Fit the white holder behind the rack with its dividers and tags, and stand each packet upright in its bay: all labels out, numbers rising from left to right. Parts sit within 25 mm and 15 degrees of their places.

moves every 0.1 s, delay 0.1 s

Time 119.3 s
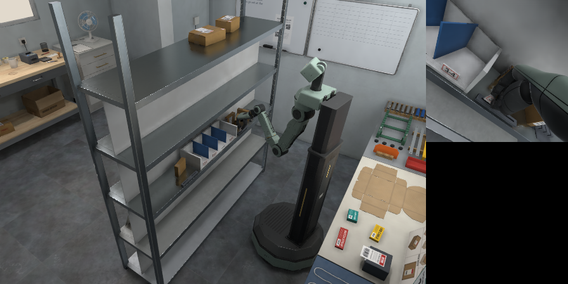C536 R560844783496599512417491555000t519546649i530564650m508564650r486550568e627846711

R512482469501502498500
R504490458501502497500
R494497449502501496500
R485501447502500496500
R478502451501499496500
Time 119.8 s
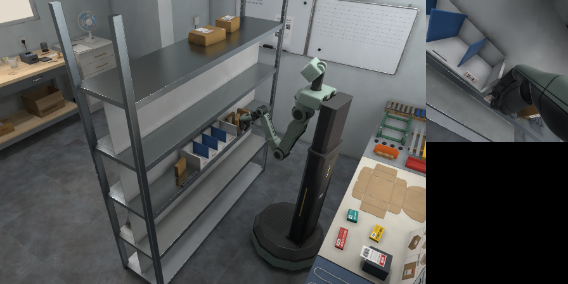C536 R563837762501599515418492557000t519546649i530564650m508564650r486551568e628848704

R474503456501499496500
R471503459502498496500
R469502459503497497500
R463502462502498497500
R454503468502500497500
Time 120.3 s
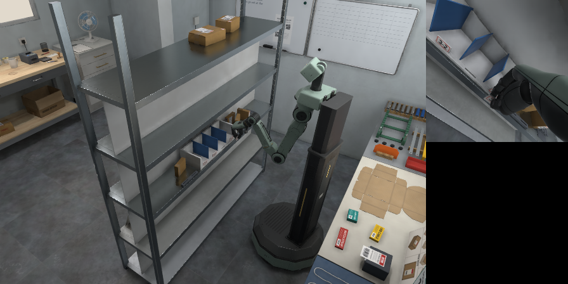C536 R547838738507598521416495554000t519546649i530564650m508564650r486551568e623849694

R448506478501501497500
R447511488500501497500
R459515496500501497500
R476517501500501499500
R489513503500501500500
